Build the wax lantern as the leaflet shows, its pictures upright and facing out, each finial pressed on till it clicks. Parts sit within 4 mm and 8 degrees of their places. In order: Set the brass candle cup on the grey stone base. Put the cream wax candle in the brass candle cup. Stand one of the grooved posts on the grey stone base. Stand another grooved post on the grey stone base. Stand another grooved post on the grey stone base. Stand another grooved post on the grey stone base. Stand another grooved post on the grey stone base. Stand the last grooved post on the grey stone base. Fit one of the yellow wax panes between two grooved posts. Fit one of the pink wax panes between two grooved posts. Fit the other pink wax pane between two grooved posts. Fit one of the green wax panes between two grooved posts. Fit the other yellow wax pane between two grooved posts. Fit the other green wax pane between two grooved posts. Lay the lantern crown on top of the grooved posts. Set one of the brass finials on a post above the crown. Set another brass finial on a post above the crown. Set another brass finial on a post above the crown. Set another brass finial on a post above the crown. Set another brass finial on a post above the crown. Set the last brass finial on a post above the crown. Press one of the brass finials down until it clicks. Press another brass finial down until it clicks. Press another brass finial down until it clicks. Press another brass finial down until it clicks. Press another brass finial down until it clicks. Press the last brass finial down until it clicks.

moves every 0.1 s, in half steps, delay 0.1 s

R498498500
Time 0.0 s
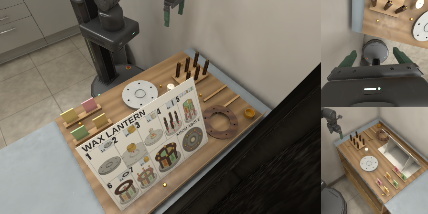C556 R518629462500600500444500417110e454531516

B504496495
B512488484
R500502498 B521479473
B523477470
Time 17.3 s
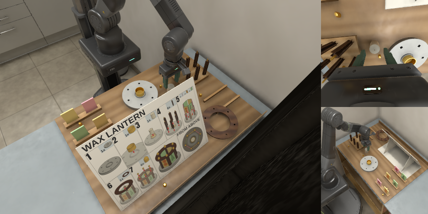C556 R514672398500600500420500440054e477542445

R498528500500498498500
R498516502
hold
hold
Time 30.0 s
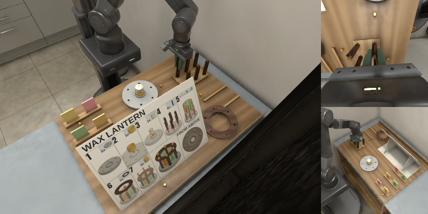C556 R524663420500600500439500579015e473537459

R498412500
R498390500
R496376498
R494372492
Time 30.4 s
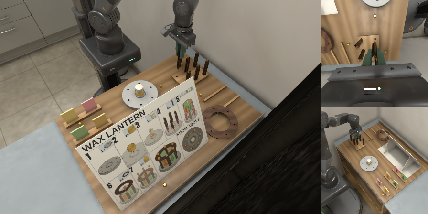C556 R524644420501600500439500579015e464533464

R486380468498500500500
R475394442498502498500
R463418417496502498500
R455442399496502496500
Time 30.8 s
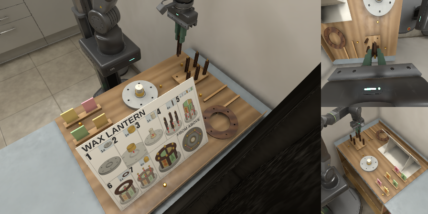C556 R519618408502600498440502580015e451530466

R450456389494502496500
R448462385494502496500
R450464385494502498500
R450464383494502498500
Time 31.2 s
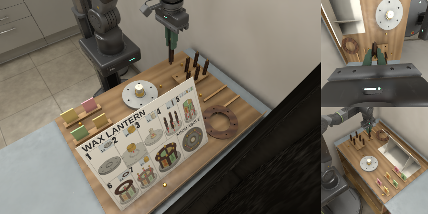C556 R509610387505600496441506580015e451530462

R450464385492502496500
R450464387494502496500
R450462387494502496500
R450464385494502496500
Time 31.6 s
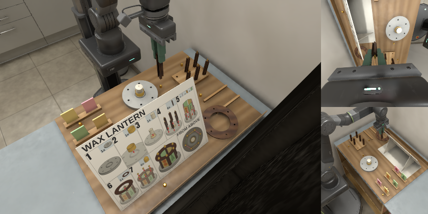C556 R499602362507599492442511581015e453533451

R448464387494502496500
R450462387494502496500
R450464387492502496500
R454472387492502496500
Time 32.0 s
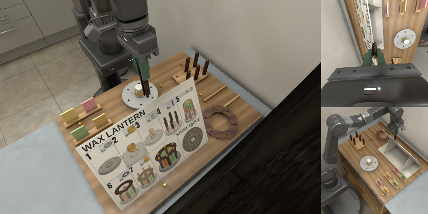C556 R488594337510599488444516581015e455539435

R464502389494502496500
R480536392496502496500
R505576414
R521602440
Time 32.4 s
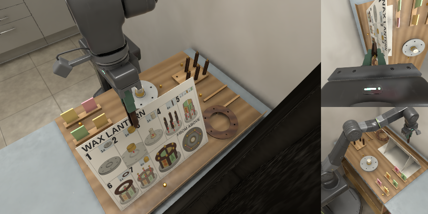C556 R482597312513598485446520581015e457551414

R531614458
R533616462
R535618461
R533618462
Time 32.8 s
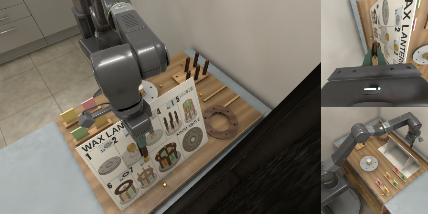C556 R489626301513598484445520581015e463565401

R533616462
R531614462
R529604466
R526588472
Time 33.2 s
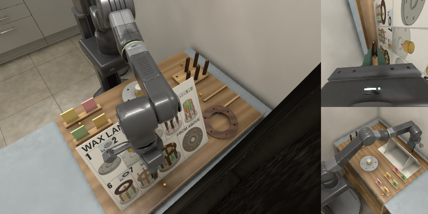C556 R495648293513598485445520581015e467576393

R516560486
R504536498
R500512504
hold
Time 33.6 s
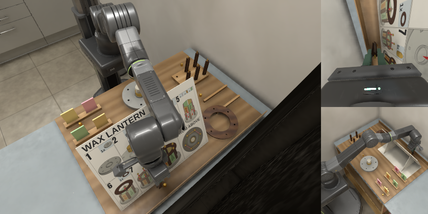C556 R498660290513598484446520581015e470586389

R500498502
hold
R500500502
R500514504498500500500
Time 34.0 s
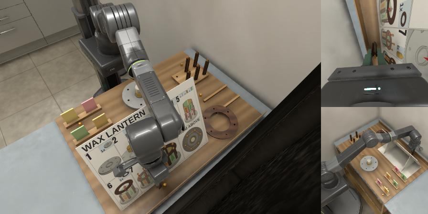C556 R498660290513598484446520581015e470586388

R502526506
R508522508
R514510512
R520502516
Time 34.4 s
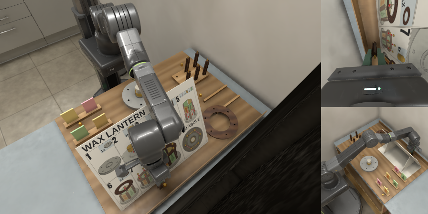C556 R499665291513598483445521581015e471586389

R526498520
R538498527
R549496535
R553496539
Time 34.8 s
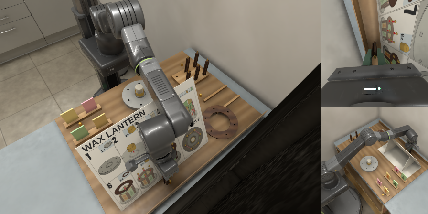C556 R506665295513598483446521581015e474584391

R555498539
R555500539
R553498539
R549496535
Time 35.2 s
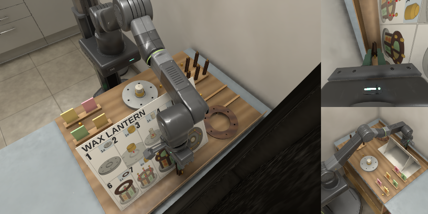C556 R518665303513598483445521581015e479581396

R540498529
R524498518
R506498508
hold
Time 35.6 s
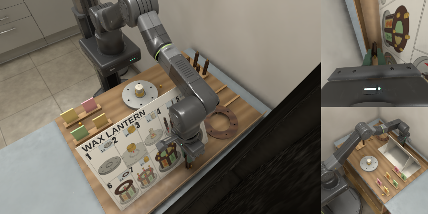C556 R525665308513598483446521581015e483580400

hold
R520498516
R542498529500502500500
R557498539
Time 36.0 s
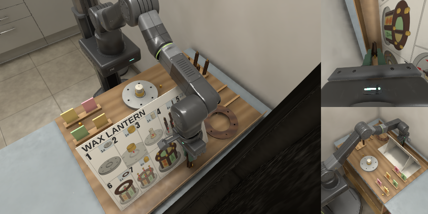C556 R528665310513598484446521581015e484579400

R557498539
R557498541
R557498541
R557498541
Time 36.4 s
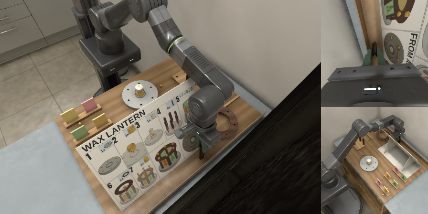C556 R540665318513598483446521582015e490579405

R557498539500502500500
R553498537
R544498531
R524498520
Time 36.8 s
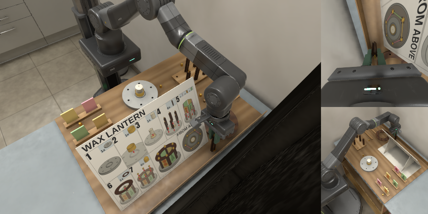C556 R552665326512598483447521582015e496579410

R506498508
hold
hold
hold
R498474500
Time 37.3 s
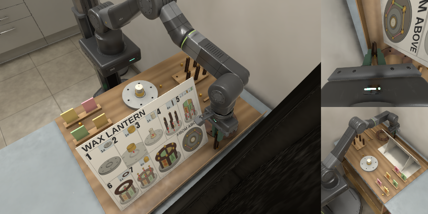C556 R555665328512598483447521582015e498580411

R498444500
R498408502
R498388506
R494378518500494502500
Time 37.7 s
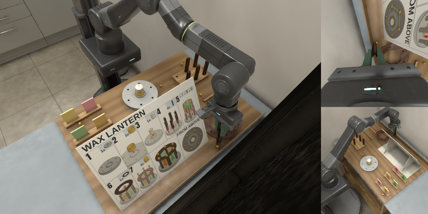C556 R555651328513598483447521582015e496576413

R485384536500486504500
R471418572500474506500
R458460605500462508500
R452492621500454510500
